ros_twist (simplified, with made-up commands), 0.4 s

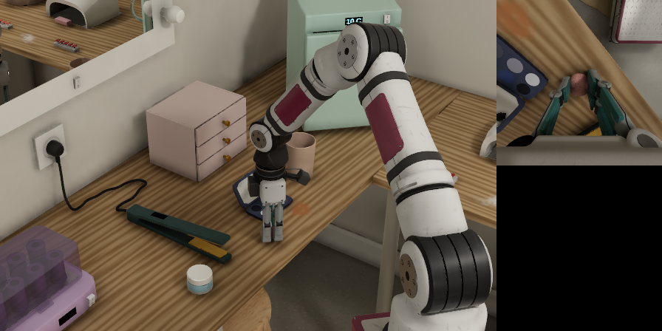R 455 -530 24, -1 1 -100, 0 100 1, 28. Camera 728 901 1133, -13 -83 -54, -99 16 -1

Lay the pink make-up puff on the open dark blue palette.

twist: {linear: {x: 0.000, y: -0.005, z: 0.018}, angular: {x: 0.00, y: 0.00, z: -0.02}}
gripper: {position: 0.025}
